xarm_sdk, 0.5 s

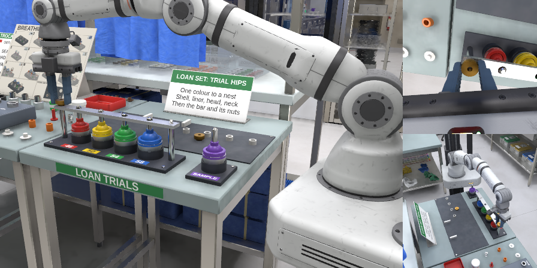R 781 177 113, 0 0 -100, -90 -44 0, 27. Camera -105 752 359, 57 -76 -32, -80 -60 2
arm.set_servo_cartesian([781.2, 177.4, 112.6, 180.0, -0.3, -64.1])
arm.set_gripper_position(209)

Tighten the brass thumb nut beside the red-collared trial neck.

arm.set_servo_cartesian([781.4, 177.5, 113.3, 180.0, -0.3, -65.9])
arm.set_gripper_position(325)
